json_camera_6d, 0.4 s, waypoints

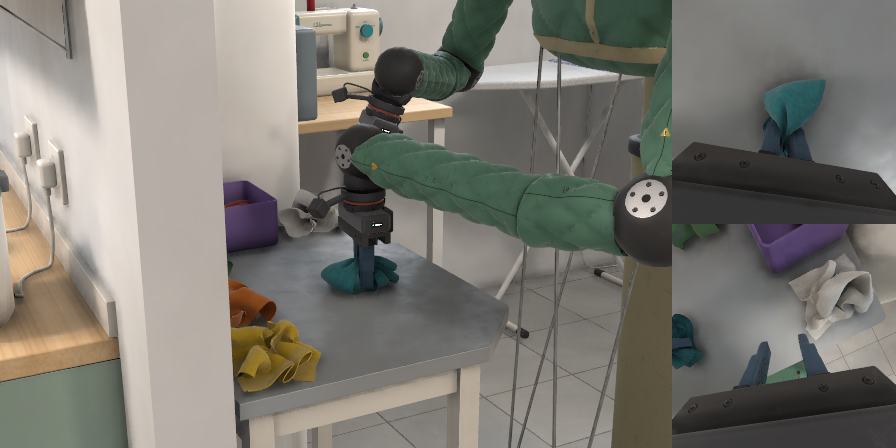R 39 -82 1765, -35 91 21, -19 -29 94, 40. L 45 88 1556, 2 96 29, -34 -27 90, 10. Base. Camera 560, -2 -96 -30
{"right": {"position": [0.039, -0.082, 1.765], "rotation": [-0.916, -0.293, -0.275, -0.189, -0.291, 0.938], "gripper": 0.040}, "left": {"position": [0.045, 0.088, 1.556], "rotation": [-0.939, 0.115, -0.323, -0.342, -0.269, 0.900], "gripper": 0.010}, "base": [0.000, 0.000, 0.000]}

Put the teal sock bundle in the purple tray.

{"right": {"position": [0.041, -0.083, 1.767], "rotation": [-0.916, -0.293, -0.275, -0.189, -0.291, 0.938], "gripper": 0.040}, "left": {"position": [0.041, 0.076, 1.554], "rotation": [-0.940, 0.107, -0.323, -0.340, -0.268, 0.901], "gripper": 0.005}, "base": [0.000, 0.000, 0.000]}
